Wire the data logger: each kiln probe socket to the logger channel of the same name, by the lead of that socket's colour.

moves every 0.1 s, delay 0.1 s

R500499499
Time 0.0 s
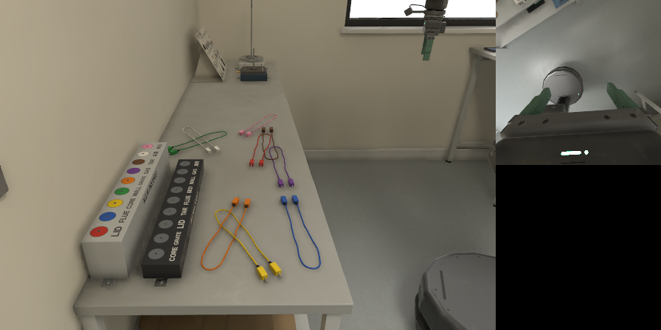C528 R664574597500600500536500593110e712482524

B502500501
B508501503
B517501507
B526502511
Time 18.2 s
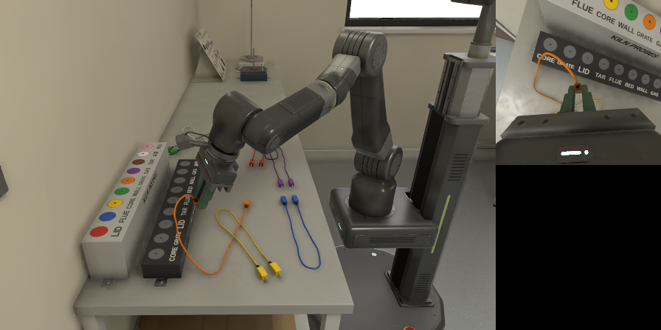C528 R470620420460592506467479592013e564546471

R488497482491510513500
R486498486491510514500
R483501491490510514500
R480503497490509513500
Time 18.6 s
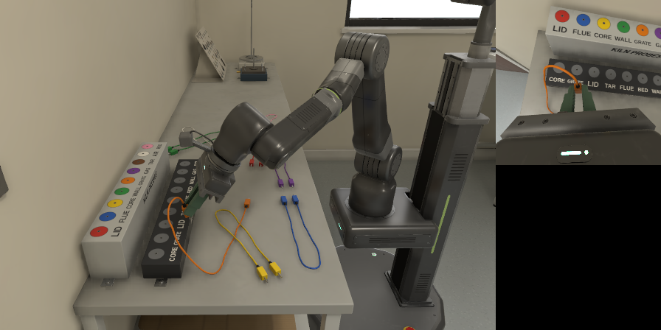C528 R464619413443582502485487598013e565547469

R477506500491509512500
R476508501492508511500
R479513501494505508500
R482514501497503505500
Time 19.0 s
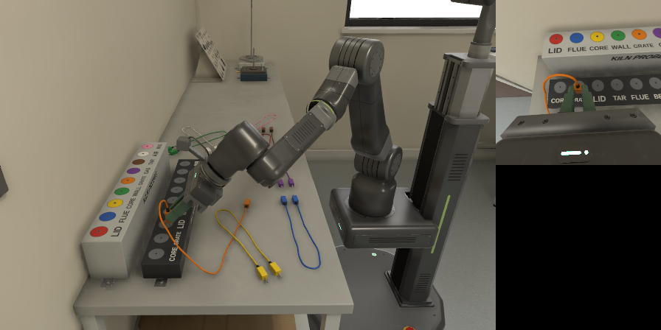C528 R454622412430572500498498600013e562550467

R489512501
R495508501499500501500
hold
R501500502500500500500
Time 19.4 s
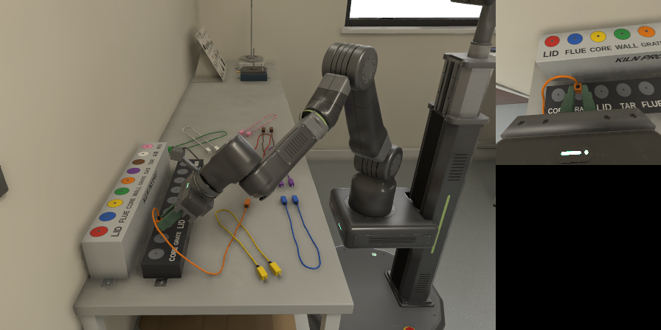C528 R449627412428570500500501600013e558553465

R501499501
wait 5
R501498501
hold
R501498501
hold
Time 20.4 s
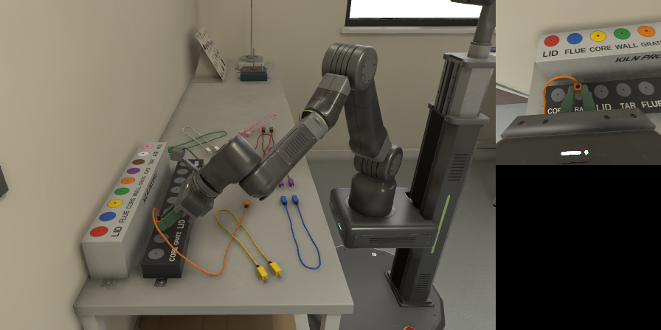C528 R449627412428570500500500600013e558553465

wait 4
R501501501
R501504501
R501505501
R501505501
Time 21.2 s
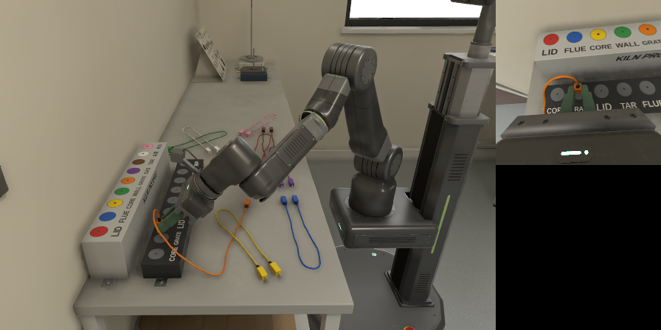C528 R449629412428570500500500600013e558553465

R501505501
R501505501
hold
hold
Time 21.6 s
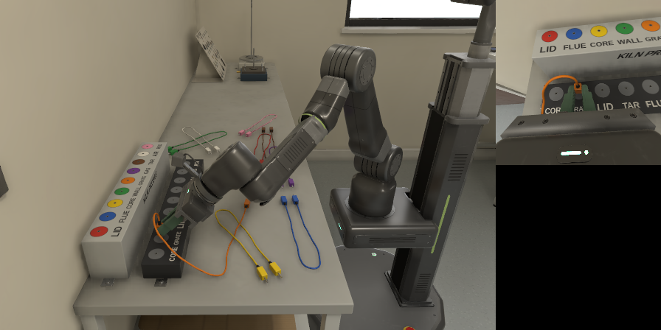C528 R449631412428569500500500600013e557553465

R501506501500500498500
R500511501500500497500
R500514501
R500515501501500497500
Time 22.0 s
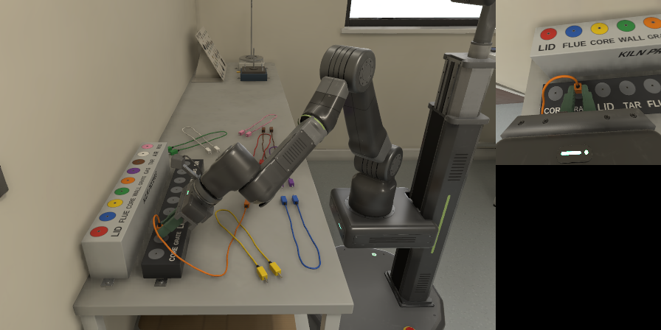C528 R449632412429570500500501600013e556554464

R500515501
R500513501
hold
R500511501
R501504501500500499500
R502498501500500500500
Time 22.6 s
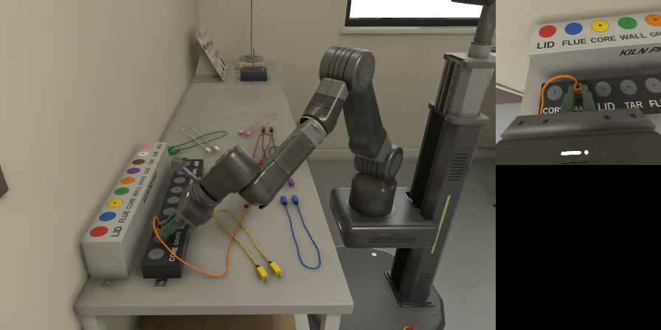C528 R449633412429570500500500600013e556555464

R502497501
R502496501
hold
hold
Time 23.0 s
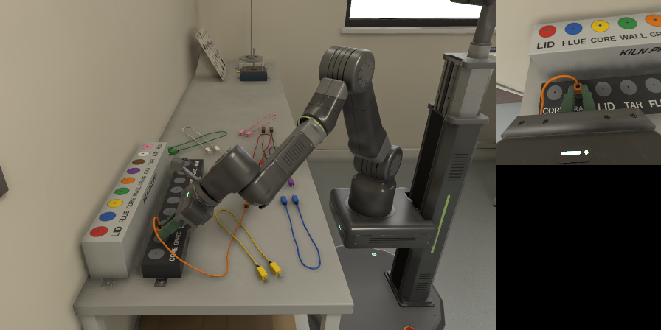C528 R449633412429570500500500600013e556554464

R502496501500500501510
R502496501500500501509
hold
hold
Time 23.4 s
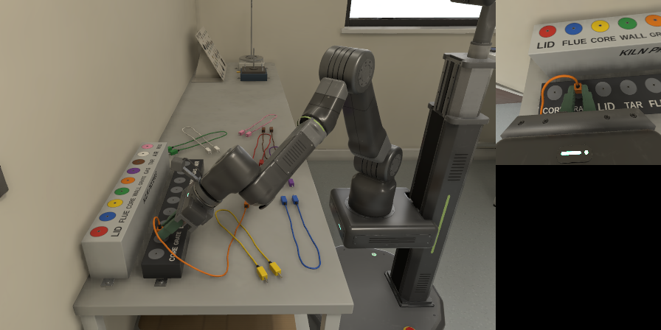C528 R449633412429570500500500600013e556554464

hold
hold
R503497501
R508491501
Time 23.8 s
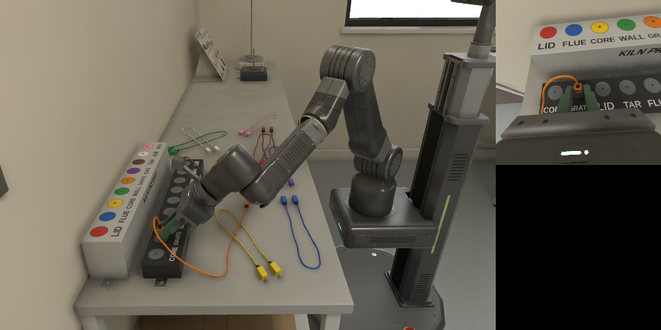C528 R449632412429570500500500600022e557554464

R515483501499501499500
R521476501499501498500
R524477500497503496500
R523483500495505493500
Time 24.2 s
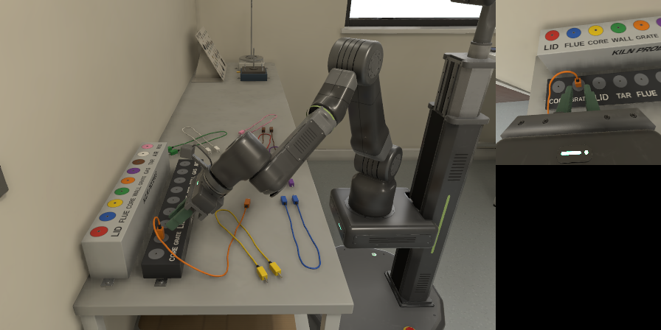C528 R456625413430571500501501600022e561550467

R519490500493507489500
R518496500491509486500
R517498500491509486500
R517498500491509486500
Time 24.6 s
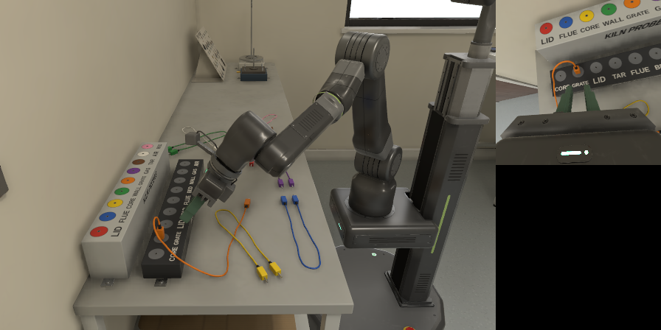C528 R464621412443582498514512598022e565547469

R516498500491509486500
R516498499490510486500
R517498499490510486500
R517498499491509485500
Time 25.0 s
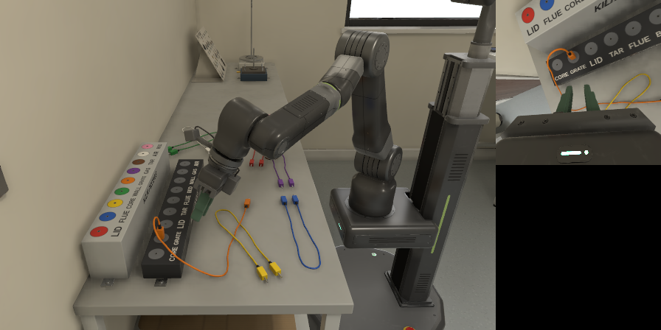C528 R471621411460591493531521593022e566546470

R516500499491509485500
R516502499490509486500
R517502499490509486500
R516502499491509486500
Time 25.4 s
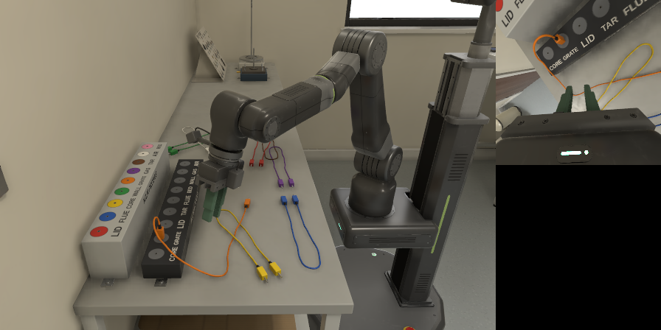C528 R478622411479596483548525584022e565546472

R516503498491509486500
R516504498491509486500
R516503498490509486500
R516503498490509486500
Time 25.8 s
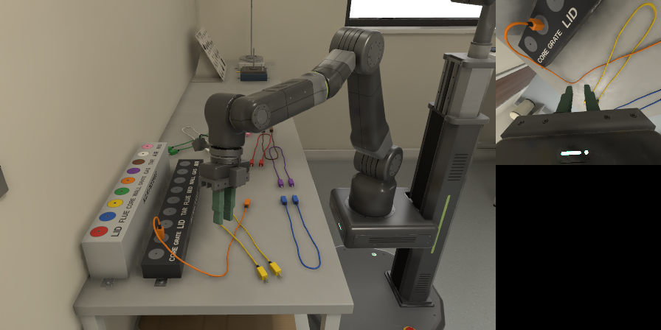C528 R485623409496596472564524573022e563545475

R516503498491509486500
R514503498491510485500
R513505498490510485500
R512507499490509486500
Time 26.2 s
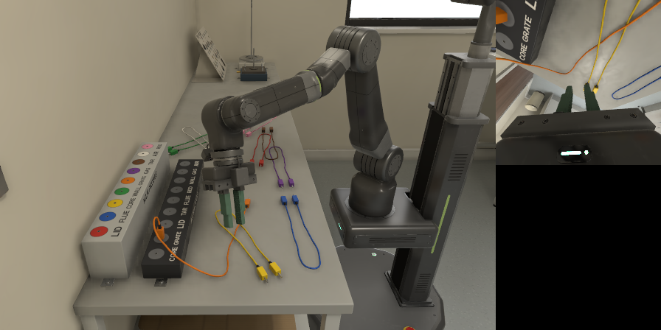C528 R491625408511590458578518560022e562545477

R511507498490509486500
R510507498491509486500
R511508498491509487500
R511509499491508488500
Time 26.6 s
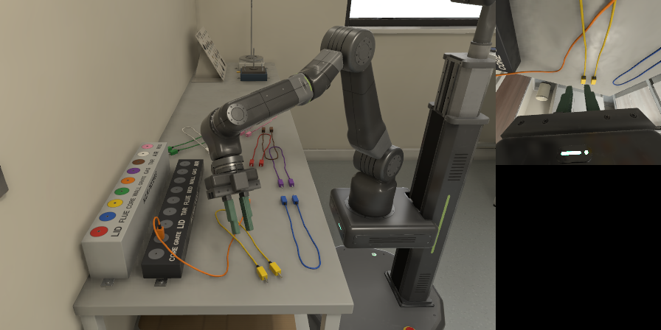C528 R495629407522580444588508546022e559545480

R511509500493506490500
R509508500496504494500
R506505500498502497500
hold
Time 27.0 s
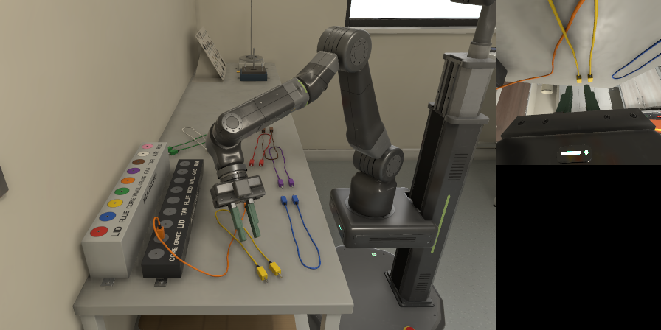C528 R499633406526571435592500538022e558546481

hold
hold
R505502493
R509506484
R512512474499501500500
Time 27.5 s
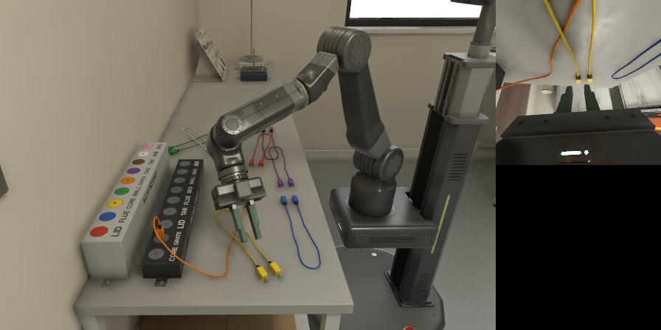C528 R500634405527571435592500538022e557546481

R513515471
R511516477500501500500
R507514487
R503512496
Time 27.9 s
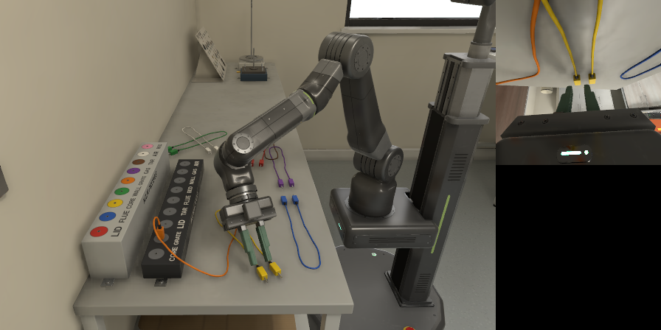C528 R505640394526571434593500537022e557548474

R501508500
R501504501
hold
R501499501
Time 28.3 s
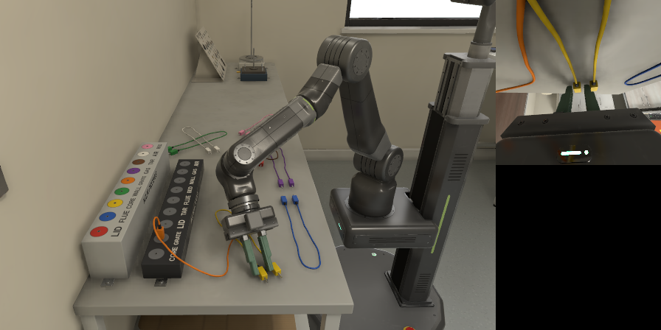C528 R505644392526571434593500537022e556550473

hold
R500499501500500500478
hold
R501499501
hold
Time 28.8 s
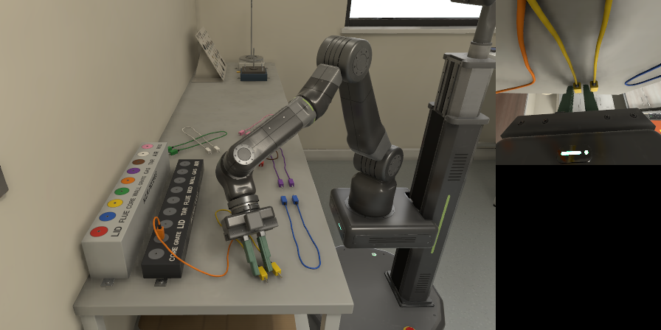C528 R505644392526571434593500537013e556550473

hold
hold
R501497501
R501489501
R500480501
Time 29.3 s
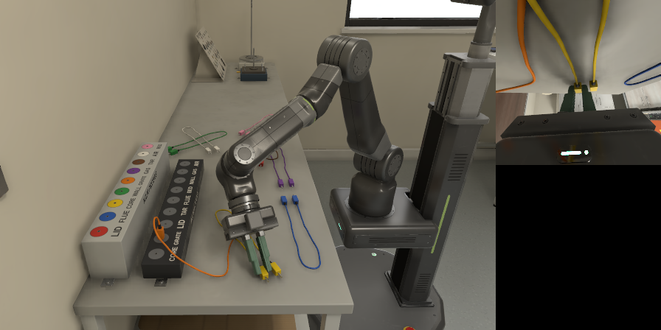C528 R505643392526571434593500537013e556550473

R501476501
R501477501
R501486500
hold
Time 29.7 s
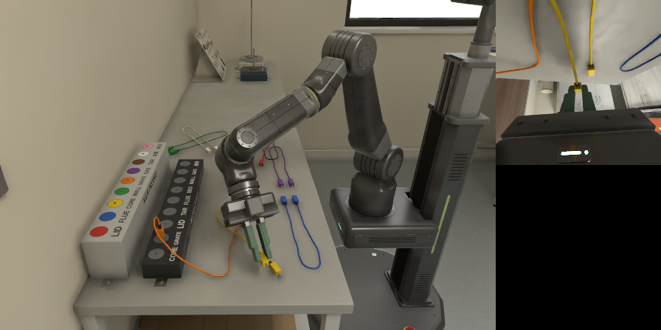C528 R505634393526571434593500537013e559547475

R500499501
hold
hold
hold
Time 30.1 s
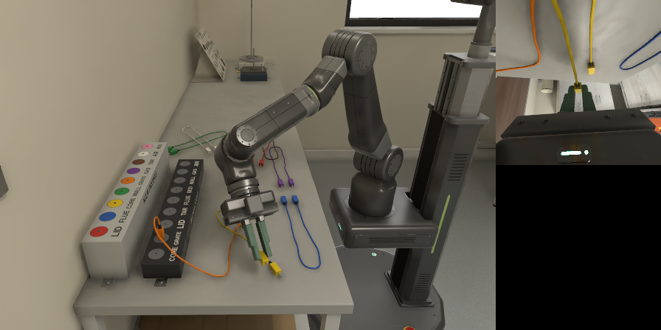C528 R505634393526571434593500537013e559547475

R500497501501499503500
R498496502503498505500
R495493503505495508500
R492491504507493511500
R490489505509491513500
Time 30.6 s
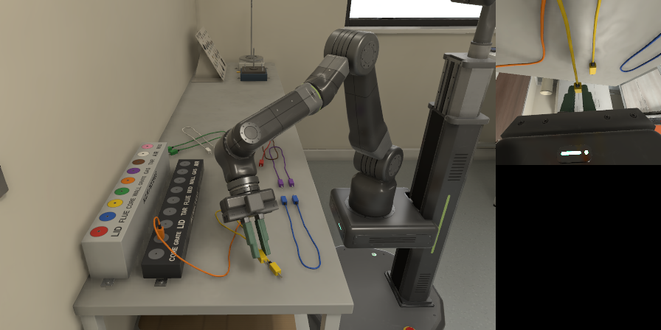C528 R504633393524575438591504541013e561546475

R490488505509491514500
R489489506509491514500
R490488506509491514500
R489488505510491514500
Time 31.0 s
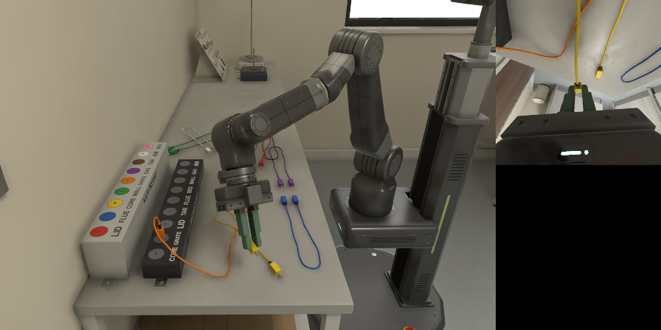C528 R499628395515586452583516554013e563546474

R489488505510491514500
R488491505509491514500
R486493505509491514500
R484496505509491514500
